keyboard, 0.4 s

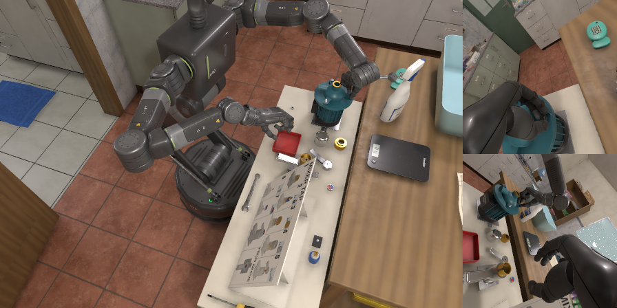R 129 912 716, 43 88 -18, 83 -31 47, 35, tips 15 22 124, 23 72 126, 6 72 125, -10 40 66, -21 39 59. L 441 1001 975, 0 100 1, -7 1 -100, 7, tips 13 -35 125, 23 -57 125, 6 -56 125, -10 -42 58, -22 -41 53. Base. Camera 1976, -3 82 57, 100 4 0

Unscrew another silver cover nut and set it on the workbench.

L> r2 s1 e39 z4 thumb -3 10 3 index 1 -5 1 middle -1 -4 1
